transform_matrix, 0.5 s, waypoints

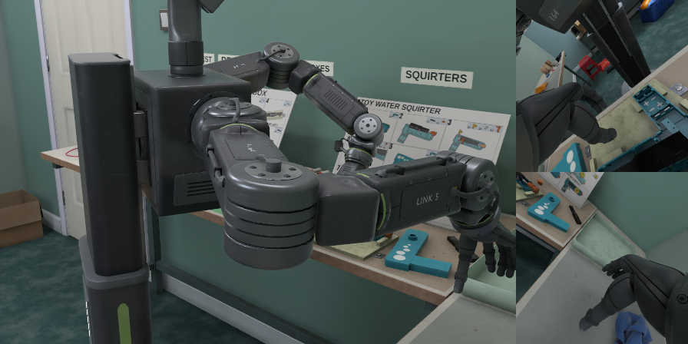R 378 -428 938, 0 0 -100, 97 26 0, 81, tips 13 -10 103, 18 89 104, 3 90 105, -11 90 102, -24 88 86. L 409 29 878, 0 0 -100, 89 46 0, 38, tips 13 -14 104, 20 -65 105, 5 -64 105, -8 -34 55, -18 -33 50. Base. Camera -202 -975 1323, 36 89 -29, 93 -38 -1
right matrix: -0.260 0.966 -0.003 0.378 0.966 0.260 -0.001 -0.428 0.000 -0.003 -1.000 0.938; gripper: 0.081; thumb: 0.013 -0.010 0.103; index: 0.018 0.089 0.104; middle: 0.003 0.090 0.105; ring: -0.011 0.090 0.102; little: -0.024 0.088 0.086
left matrix: -0.459 0.888 -0.005 0.409 0.888 0.459 0.000 0.029 0.002 -0.004 -1.000 0.878; gripper: 0.038; thumb: 0.013 -0.014 0.104; index: 0.020 -0.065 0.105; middle: 0.005 -0.064 0.105; ring: -0.008 -0.034 0.055; little: -0.018 -0.033 0.050
base: 0.000 0.000 0.000

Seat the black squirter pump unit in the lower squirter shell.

right matrix: -0.260 0.966 -0.004 0.378 0.966 0.260 -0.001 -0.428 0.000 -0.004 -1.000 0.938
left matrix: -0.438 0.891 0.118 0.436 0.899 0.435 0.053 0.033 -0.005 0.129 -0.992 0.868; gripper: 0.027; thumb: 0.013 -0.020 0.104; index: 0.020 -0.059 0.105; middle: 0.005 -0.057 0.106; little: -0.017 -0.033 0.050
